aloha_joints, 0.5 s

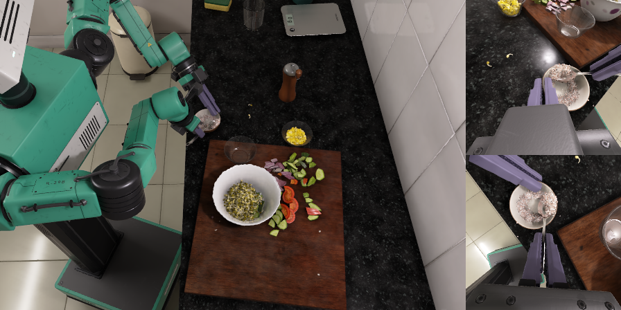R joints 91 -19 -111 95 71 -55 -128, 293 270 46, 13 33 -93, 94 -34 1, 6. L joints 53 123 -118 129 35 20 32, 304 371 33, 69 -36 -63, -30 -93 19, 4. Torso joints 840. Camera 612 -341 1021, -17 50 -85, 94 33 0
[0.917, 2.155, -2.056, 2.248, 0.617, 0.357, 0.554, 0.05, 1.589, -0.339, -1.933, 1.650, 1.240, -0.962, -2.227, 0.07, 0.840]

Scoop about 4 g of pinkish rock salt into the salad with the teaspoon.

[0.931, 2.147, -2.070, 2.244, 0.624, 0.351, 0.542, 0.01, 1.426, -0.288, -1.980, 1.783, 0.774, -1.098, -2.060, 0.00, 0.843]
